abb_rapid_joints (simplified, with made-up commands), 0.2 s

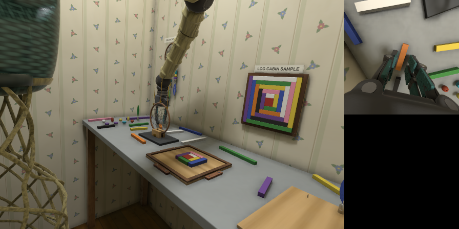R joints 98 8 41 80 -69 -45 20, 797 14 48, 1 0 -100, -64 77 -1, 29. Torso joints 778. Camera -91 -620 289, 83 52 -18, 54 -84 8
MoveAbsJ [97.7,8.1,40.9,80.0,-69.3,-45.1,20.3], v10, fine, tool0;
g_MoveTo 28.6;
Set_torso [777.6];

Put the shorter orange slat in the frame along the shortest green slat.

MoveAbsJ [97.8,8.3,40.8,80.2,-69.3,-45.0,20.3], v10, fine, tool0;
